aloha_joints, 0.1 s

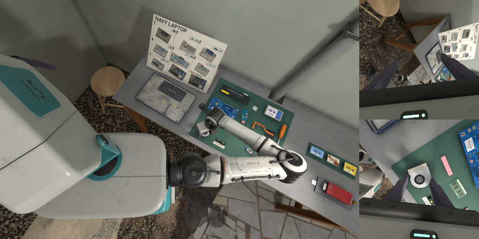R joints 105 93 -132 136 -111 72 26, 263 -359 20, 0 0 -100, 36 -93 0, 63. L joints 34 86 -20 98 123 -80 46, 445 368 261, 29 -60 -74, 47 -59 66, 128. Torso joints 387. Base. Camera 22 -188 940, 32 -3 -95, -2 -100 3
[0.601, 1.506, -0.348, 1.704, 2.141, -1.392, 0.806, 1.00, 1.834, 1.619, -2.302, 2.372, -1.933, 1.260, 0.450, 0.49, 0.387, 0.000, 0.000, 0.000]

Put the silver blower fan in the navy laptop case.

[0.601, 1.506, -0.347, 1.704, 2.141, -1.393, 0.807, 1.00, 1.837, 1.623, -2.297, 2.374, -1.927, 1.267, 0.447, 0.44, 0.387, 0.000, 0.000, 0.000]
